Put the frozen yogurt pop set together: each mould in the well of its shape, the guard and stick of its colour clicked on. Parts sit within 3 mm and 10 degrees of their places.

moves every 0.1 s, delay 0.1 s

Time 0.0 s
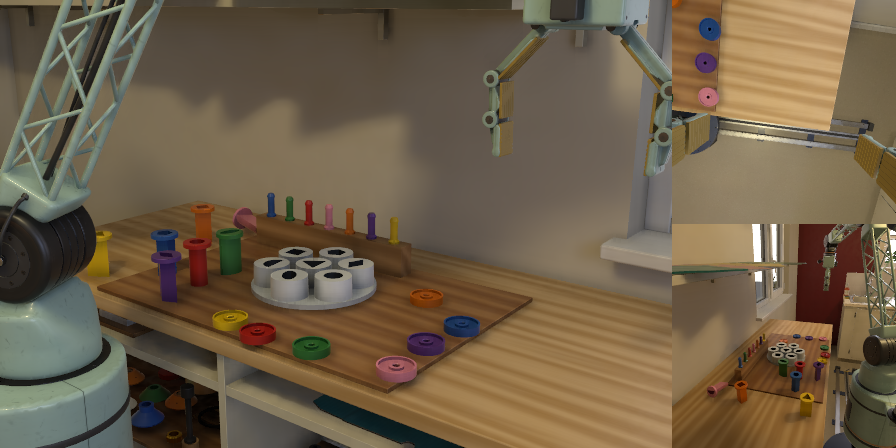C516 R571551490500600500578500437176e458444519

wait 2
R499500501 B500499500
R498500502 B500498500
R497500502 B500497500
R497500503 B500496500
R496500503 B500494500
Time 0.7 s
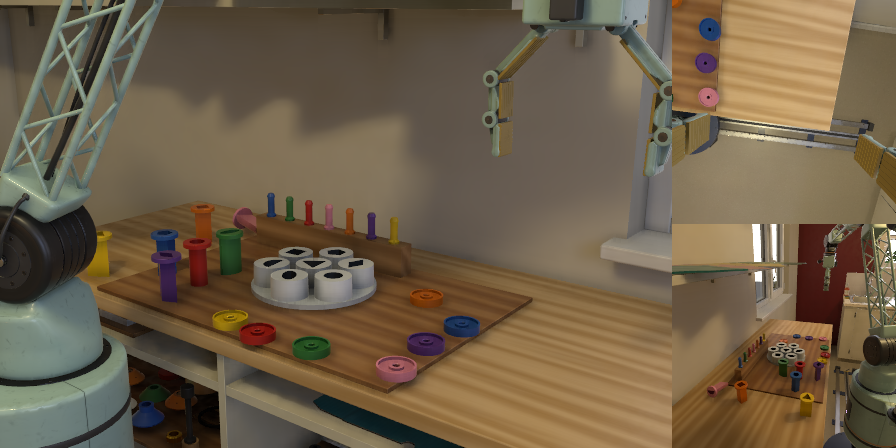C516 R570551490500600500578500437176e458443519

R495500504 B500493500
R494500505 B500493500
R494499506 B500492500
R493499506 B500491500
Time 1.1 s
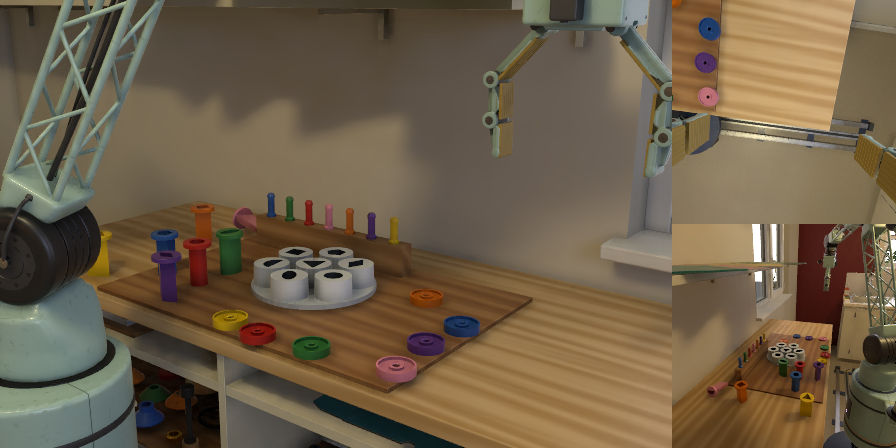C516 R570551490500600500578500437176e458442518

R492500506 B500489500
R491501507 B500489500
R491500508 B500488500
R490500508 B500488500
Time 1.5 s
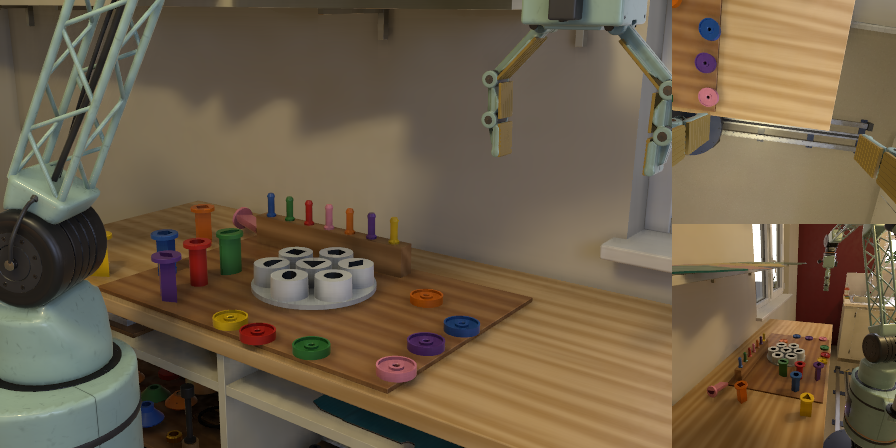C516 R570551490500600500578500437176e458440517

R489499509 B500486500
R489500509 B500486500
R489500509 B500485500
R488500510 B500485500
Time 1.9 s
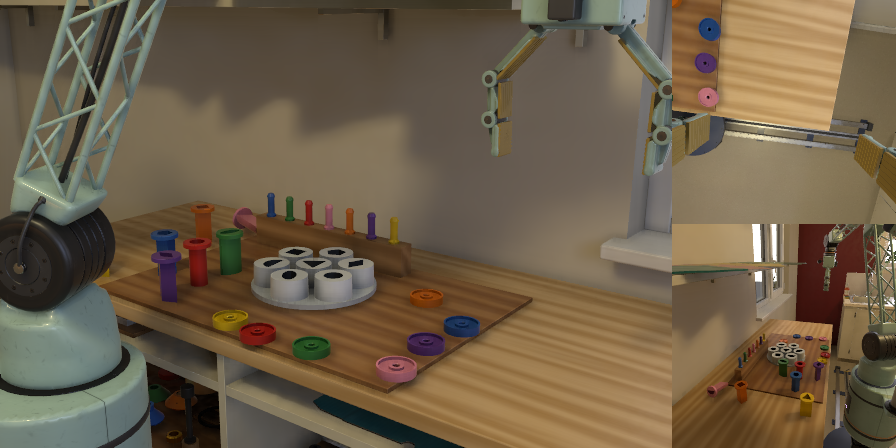C516 R570551490500600500578500437176e458438515

R488499510 B500484500
R487500511 B500483500
R487500511 B500483500
R486500511 B500482500
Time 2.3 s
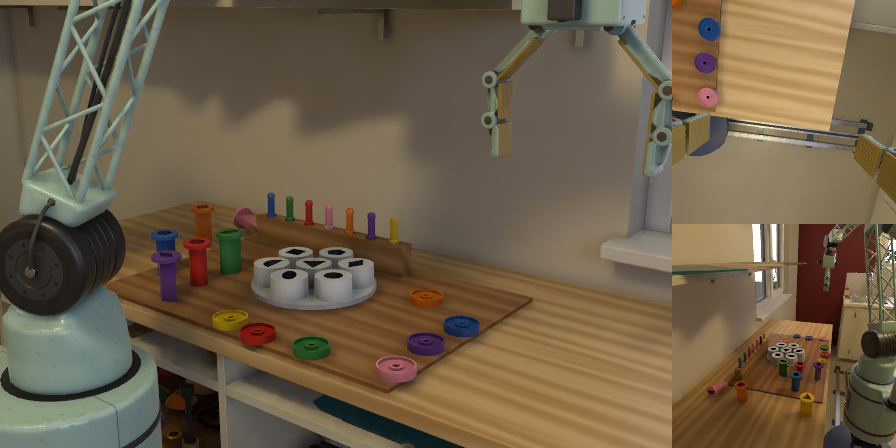C516 R570551490500600500578499437176e458436513

R486500511 B500483500
R487500511 B500482500
R486499512 B500482500
R486499512 B500482501
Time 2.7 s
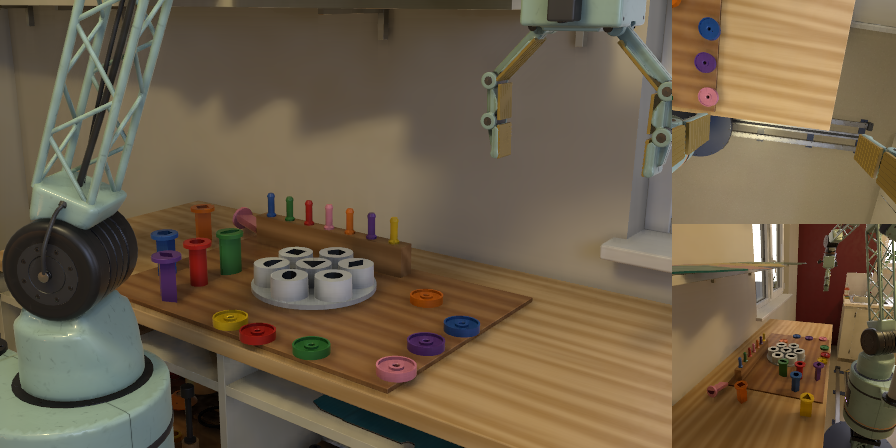C516 R570551490501600500577499437176e458434511

R486500512 B500482500
R486500511 B500482500
R486500511 B500481500
R486500512 B500481500
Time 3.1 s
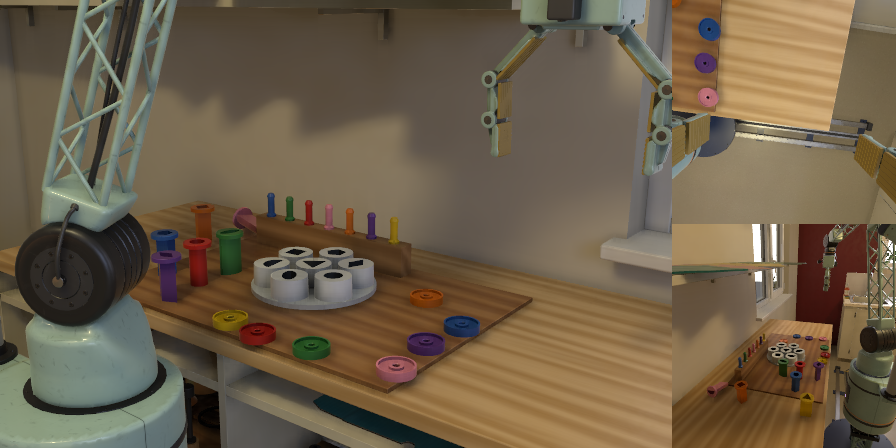C516 R570551490500600499578499437176e458433508

R487500512 B500482500
R486499511 B500483500
R486499511 B500483500
R487500510 B500483500
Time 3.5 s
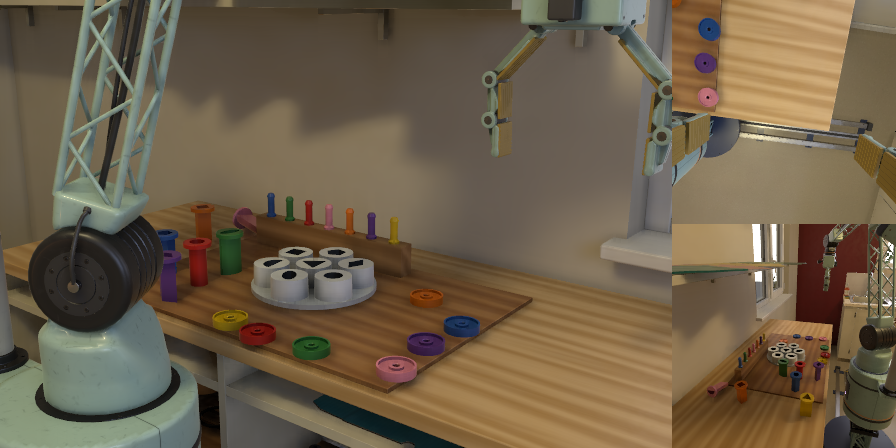C516 R570551490501600499578499437176e458431505

R488500510 B500483500
R488500510 B500484500
R488500510 B500485500
R488500510 B500485500
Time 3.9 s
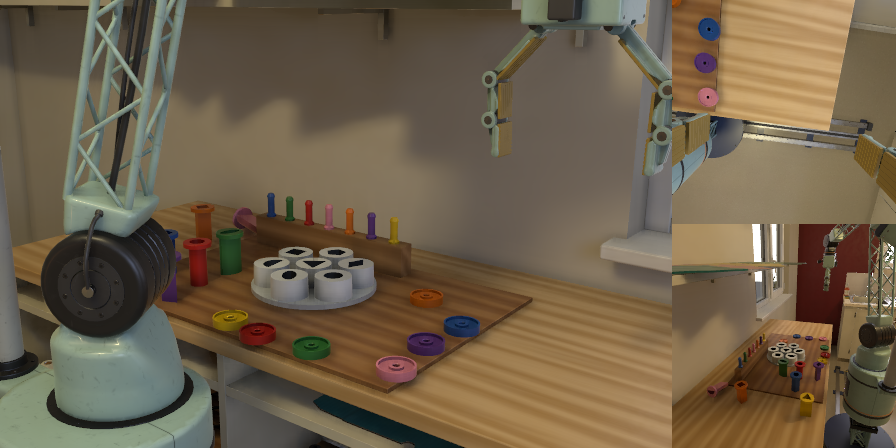C516 R570551490501600500578499437176e458430502

R488500509 B500486500
R490500508 B500486500
R491500508 B500487500
R491500508 B500488501
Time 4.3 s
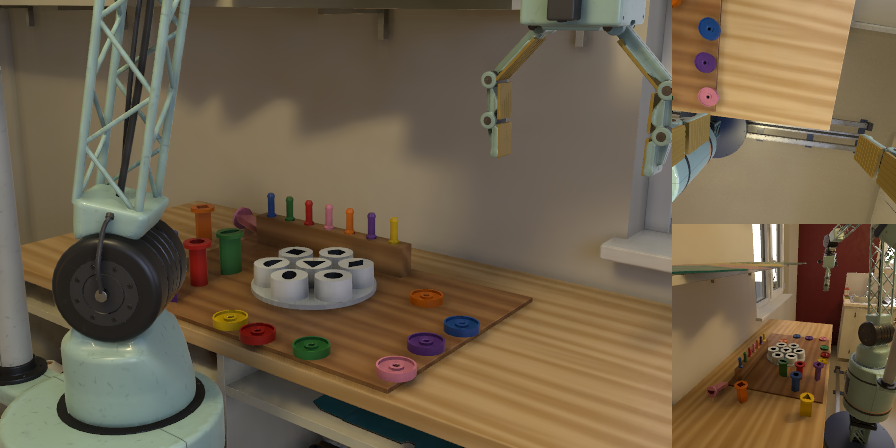C516 R570551490501600500578499437176e458429500

R491500507 B500489500
R492499507 B500490500
R494500505 B500491500
R494500505 B500492500
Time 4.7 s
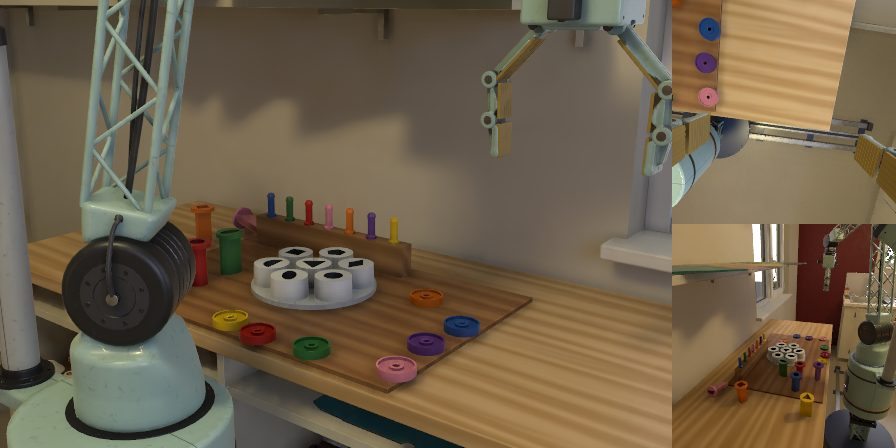C516 R570551490500600500578499437176e458429498

R494500505 B500493500
R495500504 B500494500
R496500504 B500495500
R497500502 B500496500
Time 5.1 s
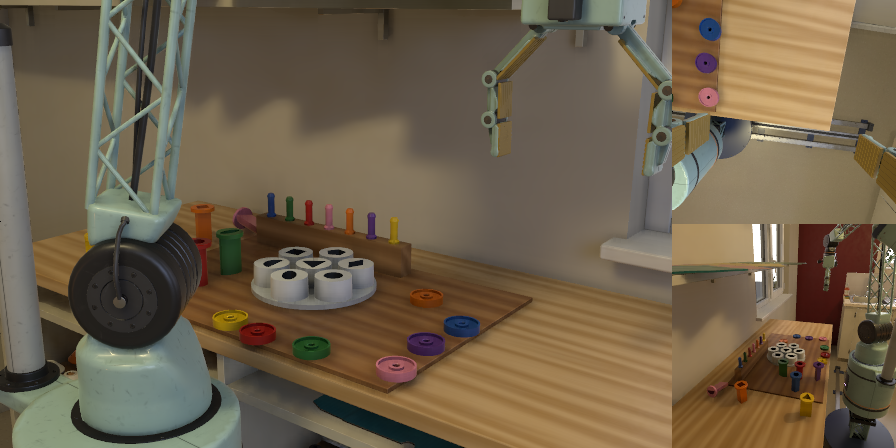C516 R570551490500600500578500437176e458428497

R498500502 B500496500
R499500501
R499500501
hold
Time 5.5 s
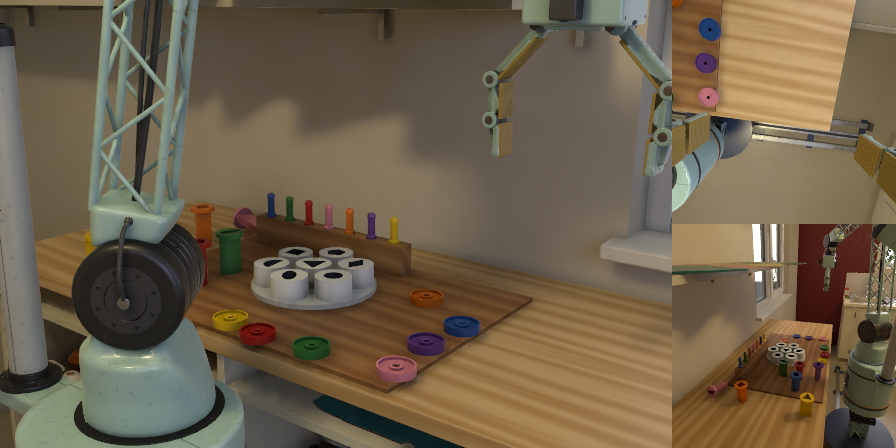C516 R570551490500600500578500437176e459428496

hold
hold
R499506501500499501460
R497515502500497501460
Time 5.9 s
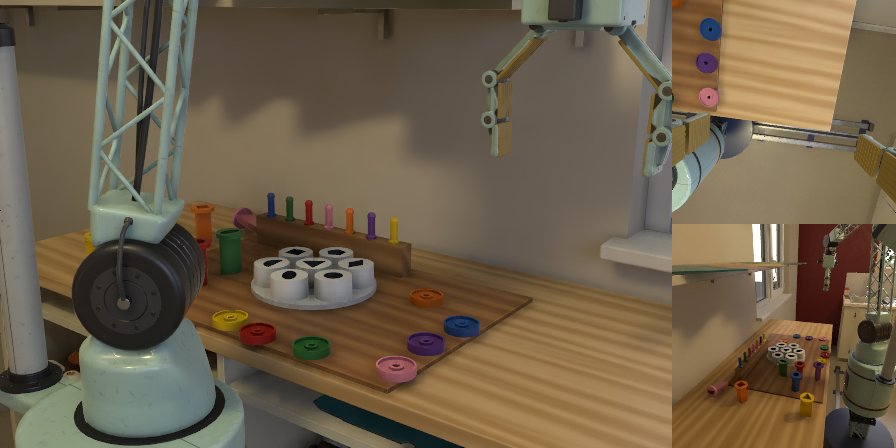C516 R570552490500600500578500437175e459428496

R494529503501495503460
R490540505501493504460
R487548508501491504460
R483550511501490504460
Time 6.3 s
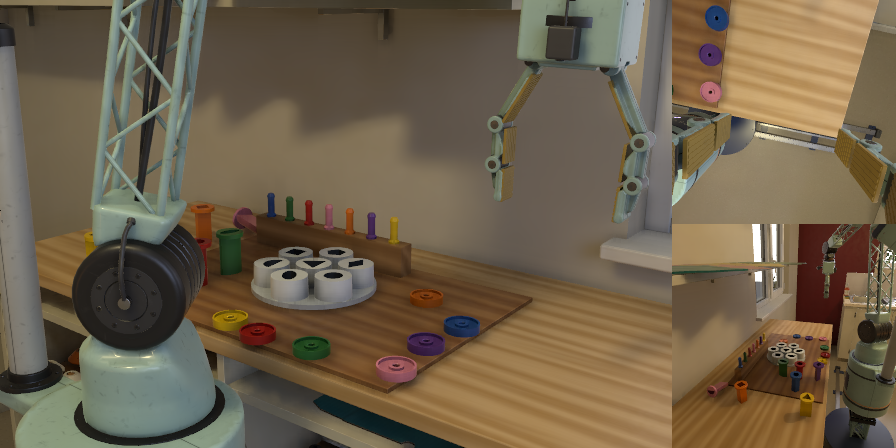C516 R566567493494600501584505445121e466429496

R481549513500490503460
R480549516500490503463
R476545520499490502500
R474542522498489501500
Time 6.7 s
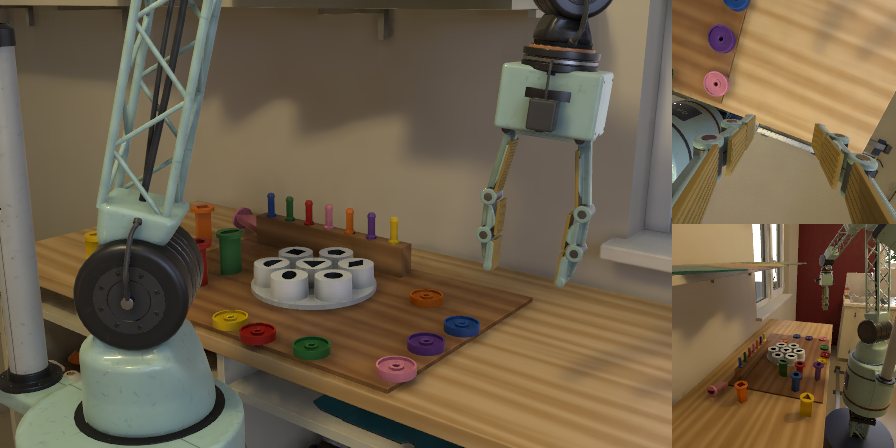C516 R558587499490599499590509458070e473431498

R471537527496489500500
R470532530495488499500
R470525531495488498500
R472519531495489497500
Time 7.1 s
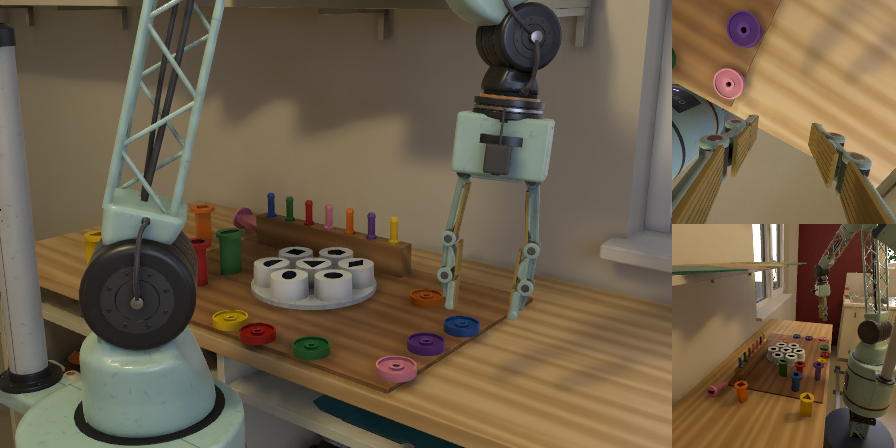C516 R546601510492599488596505473070e474431505

R474514530496490497500
R476510529496491497500
R477507527496491497500
R478505527496491497500
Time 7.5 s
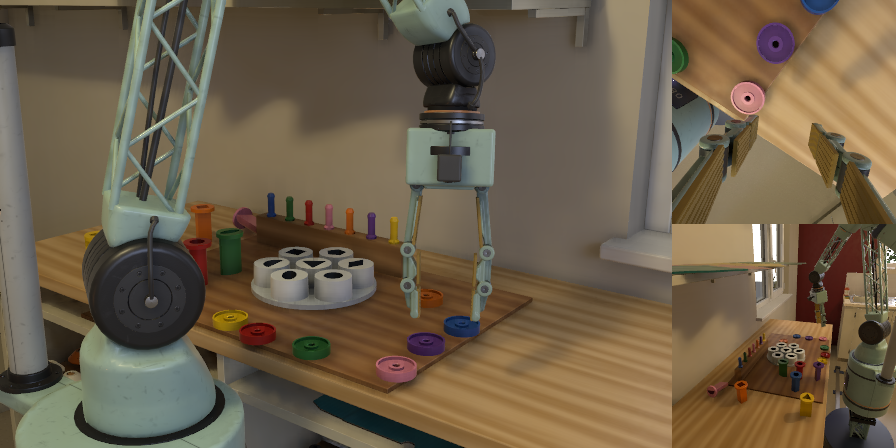C516 R536606522500598479599498487070e469431511

R480504526496492497500
R481503526496492497500
R481502526496492498500
R482501525496493498500
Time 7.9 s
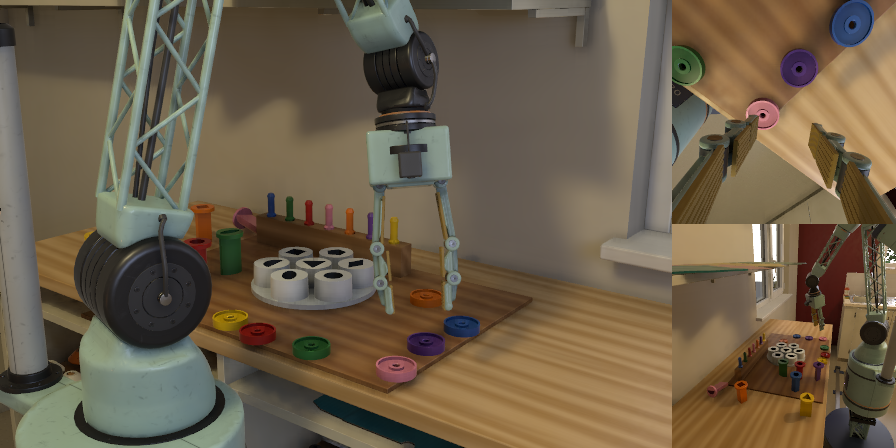C516 R527608533509595471600491500070e465431517

R482500525496493498500
R482500525496493497500
R482500526496493497500
R483500526496493497500
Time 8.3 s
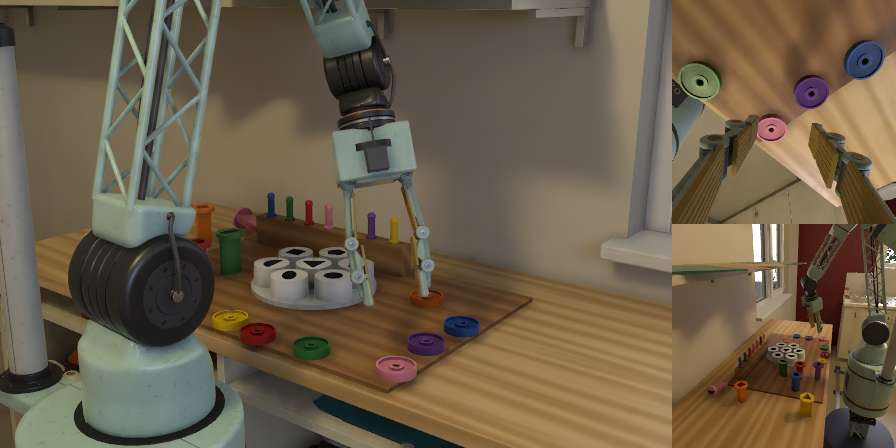C516 R520608543518592465598485512070e461431525

R483499526496493497500
R483498526495494497500
R482498528495494497500
R482498529495494497500
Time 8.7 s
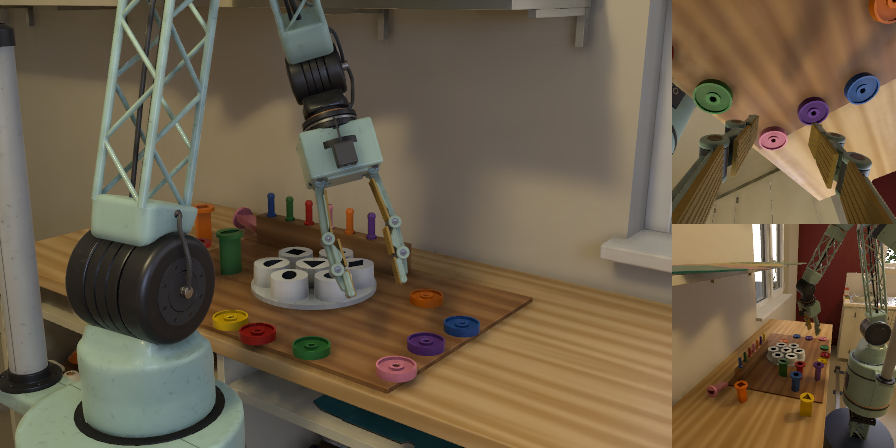C516 R512607554528587460595480523070e458433534

R482497529495493497500
R482498531495493496500
R480498533495493495500
R479498535494494495500
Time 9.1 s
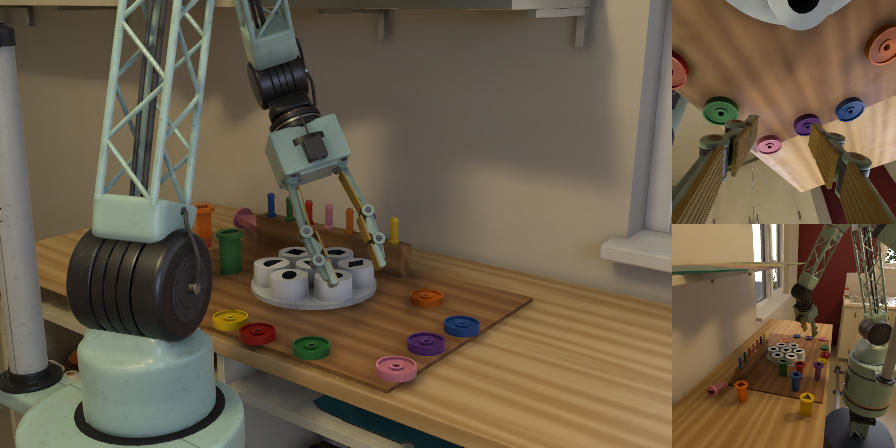C516 R504606567540581457590475535070e453435547

R478497538494494495500
R477497541494493494500
R476497543494493493500
R475498547493493492500
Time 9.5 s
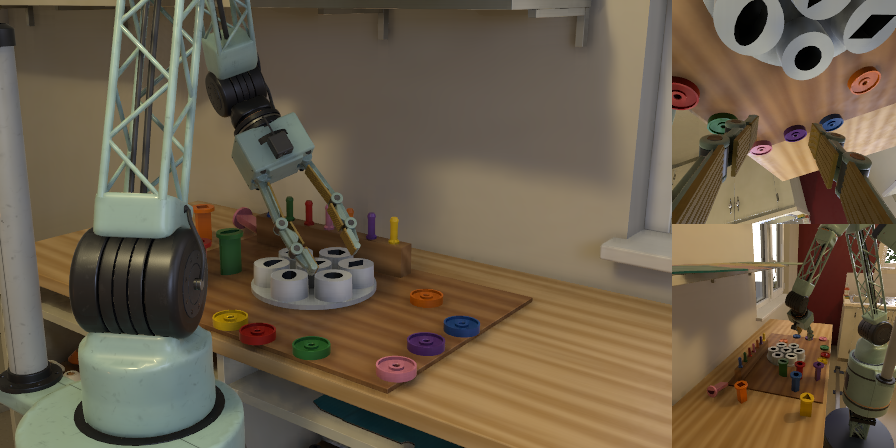C516 R494605583552572455583470547070e444441563

R474498549493493492500
R474497550494493492500
R475496550495494492500
R476497550495495492500
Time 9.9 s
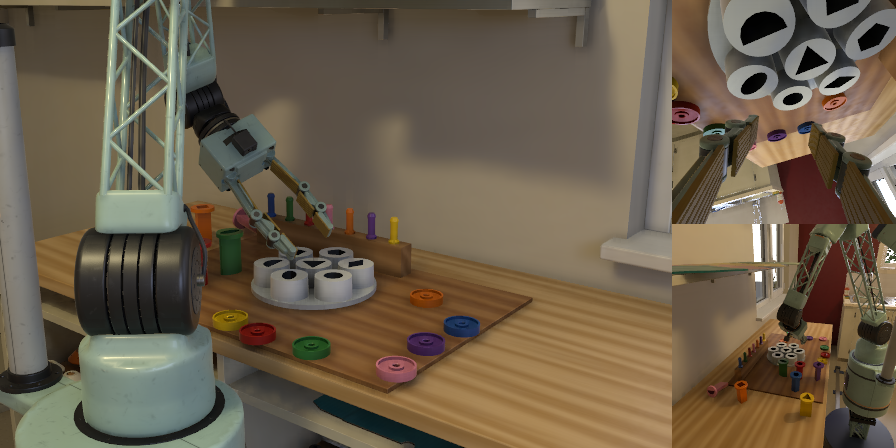C516 R483603603564562455574465557070e432450581

R475497551494495493500
R476496550494494493500
R476495550495494493500
R476495550495495493500
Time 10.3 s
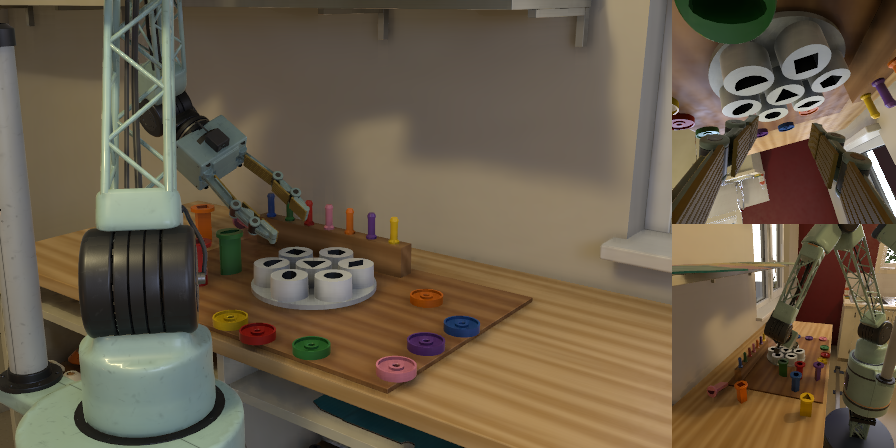C516 R473602623573551455566464566070e422461595

R477495551495495494500
R477496551495495495500
R477495551495495496500
R477494552495495496500
